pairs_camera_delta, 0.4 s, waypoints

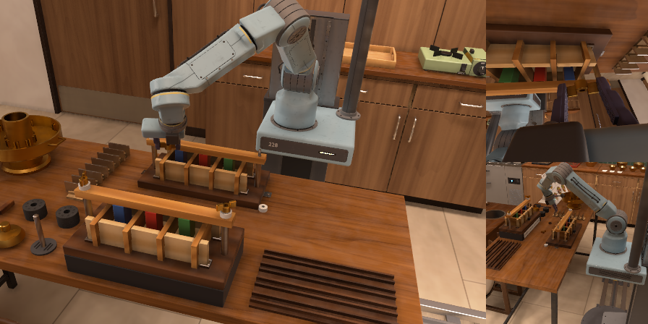R -179 -45 1109, -7 56 82, -100 -2 -7, 41. Base. Camera 704, 5 -86 -51

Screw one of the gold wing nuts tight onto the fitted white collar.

position x=-22 y=-46 z=+19 rotation rx=+0.3 ry=-0.2 rz=-0.3 grip=-10 | base forward=+0 left=-1 turn_left=+0.0
